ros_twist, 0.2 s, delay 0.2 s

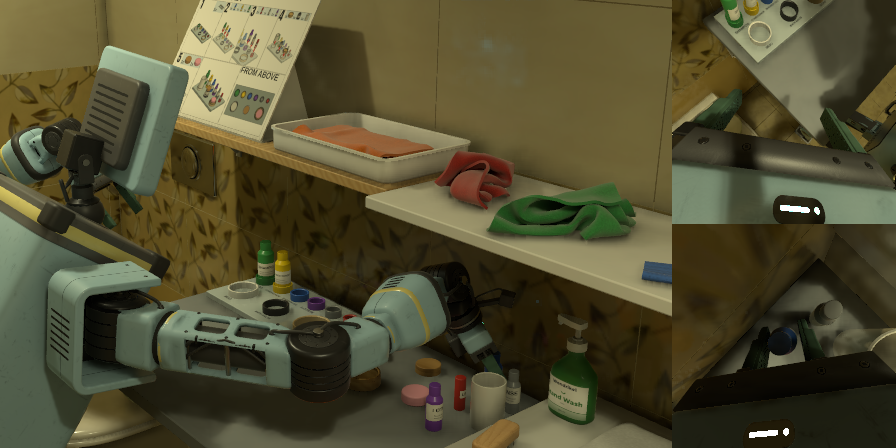R 671 -539 44, 42 -27 -86, -54 -84 0, 38. L 354 256 206, 35 -51 -79, -82 -58 0, 110. Base. Camera -514 -1551 832, 60 74 -31, 78 -63 0

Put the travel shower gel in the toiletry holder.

right_twist: {linear: {x: 0.002, y: -0.001, z: -0.001}, angular: {x: 0.00, y: 0.00, z: 0.00}}
right_gripper: {position: 0.025}
left_twist: {linear: {x: 0.000, y: 0.000, z: 0.000}, angular: {x: 0.00, y: 0.00, z: 0.00}}
left_gripper: {position: 0.110}
cmd_vel: {linear: {x: 0.000, y: 0.000}, angular: {z: 0.00}}
